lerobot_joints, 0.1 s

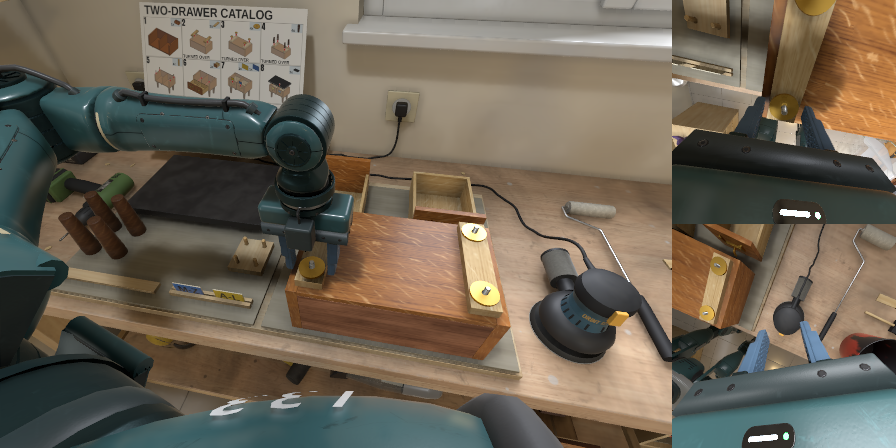R joints 106 49 -90 88 104 -85 -12, 534 -226 311, 18 24 -95, 79 -61 -1, 44. L joints 88 56 -89 129 89 -90 88, 345 195 173, -1 0 -100, 26 -96 0, 52. Torso joints 491. Base. Head 26 45. Camera 102 36 541, 63 31 -71, 44 -90 0
{"right_j1.pos": 105.6, "right_j2.pos": 49.0, "right_j3.pos": -90.1, "right_j4.pos": 88.3, "right_j5.pos": 103.8, "right_j6.pos": -85.0, "right_j7.pos": -11.6, "right_grip.pos": 40, "left_j1.pos": 88.3, "left_j2.pos": 56.2, "left_j3.pos": -89.2, "left_j4.pos": 129.1, "left_j5.pos": 89.4, "left_j6.pos": -90.3, "left_j7.pos": 88.1, "left_grip.pos": 47, "t1.pos": 491.0, "forward.pos": 0.0, "left.pos": 0.0, "turn_left.pos": 0.0, "pan.pos": 26.1, "tilt.pos": 45.1}

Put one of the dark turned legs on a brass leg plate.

{"right_j1.pos": 105.6, "right_j2.pos": 49.0, "right_j3.pos": -90.1, "right_j4.pos": 88.3, "right_j5.pos": 103.8, "right_j6.pos": -85.0, "right_j7.pos": -11.5, "right_grip.pos": 40, "left_j1.pos": 90.5, "left_j2.pos": 57.3, "left_j3.pos": -87.1, "left_j4.pos": 129.1, "left_j5.pos": 92.7, "left_j6.pos": -92.5, "left_j7.pos": 87.2, "left_grip.pos": 41, "t1.pos": 491.1, "forward.pos": -0.1, "left.pos": 0.2, "turn_left.pos": 0.0, "pan.pos": 26.1, "tilt.pos": 45.1}
